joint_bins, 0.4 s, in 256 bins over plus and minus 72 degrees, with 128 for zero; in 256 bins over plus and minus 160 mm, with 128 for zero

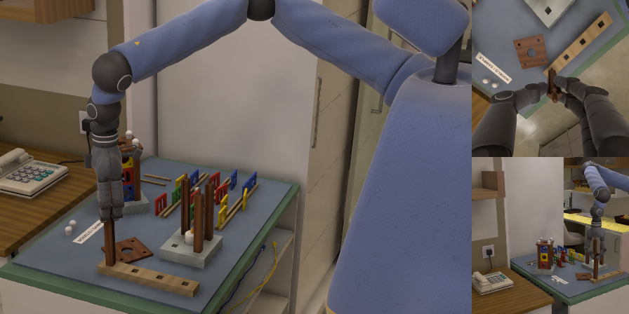R joints 111 3 -113 90 -68 21 30, 756 157 177, 1 0 -100, -84 55 0, 9, tips 0 -16 175, 15 15 177, -15 17 177. Torso joints 649. Base. Camera -287 1128 930, 53 -75 -39, -81 -58 4

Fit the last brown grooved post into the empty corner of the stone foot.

129 128 128 128 127 129 128 0 128 125 130 128 130 130 128 130 129 128 128 128 128
